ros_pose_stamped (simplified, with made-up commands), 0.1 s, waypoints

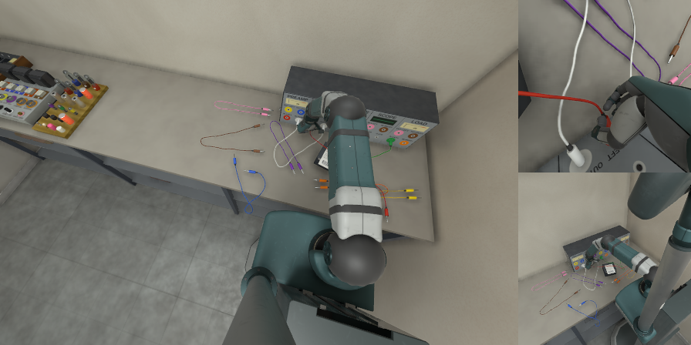R 703 88 893, 44 -52 -73, -10 78 -61, 6, tips 18 32 106, 18 62 108, 7 43 70. Base. Camera -2 189 1778, 40 11 -91, 26 -96 0
pose: {position: {x: 0.7027, y: 0.0884, z: 0.8933}, orientation: {x: -0.121, y: 0.923, z: -0.307, w: 0.195}}
gripper: {position: 0.0059}
thumb: {thumb_x: 0.0181, thumb_y: 0.0316, thumb_z: 0.1058}
index: {index_x: 0.0182, index_y: 0.0621, index_z: 0.1077}
middle: {middle_x: 0.0067, middle_y: 0.0428, middle_z: 0.0702}
base: {forward: 0.0000, left: 0.0000, turn_left: 0.000}

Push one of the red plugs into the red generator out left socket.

pose: {position: {x: 0.7027, y: 0.0882, z: 0.8928}, orientation: {x: -0.124, y: 0.922, z: -0.309, w: 0.195}}
gripper: {position: 0.0067}
thumb: {thumb_x: 0.0182, thumb_y: 0.0317, thumb_z: 0.1058}
index: {index_x: 0.0183, index_y: 0.0614, index_z: 0.1077}
middle: {middle_x: 0.0058, middle_y: 0.0431, middle_z: 0.0737}
base: {forward: 0.0002, left: 0.0000, turn_left: 0.000}
